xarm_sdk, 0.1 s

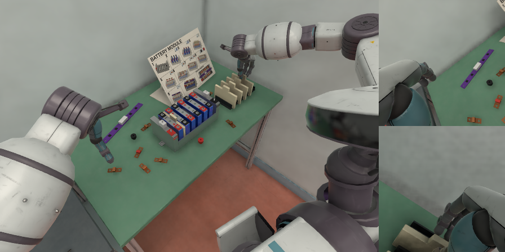R 850 -430 117, -1 0 -100, 27 -96 0, 21, tips 21 37 153, 34 79 154, 9 79 155. L 600 381 329, 1 0 -100, -99 -15 -1, 119, tips 21 36 139, 30 -151 139, 6 -151 140. Base. Camera 101 331 850, 58 -32 -75, -50 -87 -2
right.set_servo_cartesian([849.7, -430.2, 117.5, -179.8, 0.4, 15.5])
right.set_gripper_position(151)
right.move_thumb(21.3, 37.3, 153.4)
right.move_index(33.5, 78.8, 154.3)
right.move_middle(8.9, 78.8, 154.5)
left.set_servo_cartesian([599.7, 380.6, 329.1, -179.5, 0.0, -81.4])
left.set_gripper_position(850)
left.move_thumb(21.2, 36.0, 139.0)
left.move_index(30.2, -151.1, 139.1)
left.move_middle(5.9, -151.1, 140.0)
base.move(0.0, 0.0, 0.0)

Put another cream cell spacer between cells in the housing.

right.set_servo_cartesian([849.8, -430.2, 117.4, -179.8, 0.4, 15.5])
right.set_gripper_position(86)
right.move_thumb(21.4, 42.5, 153.4)
right.move_index(33.5, 74.8, 154.3)
right.move_middle(8.9, 73.7, 154.5)
left.set_servo_cartesian([599.9, 380.7, 328.9, -179.5, 0.0, -81.4])
left.move_middle(6.0, -151.3, 139.3)
base.move(-0.1, 0.1, 0.0)
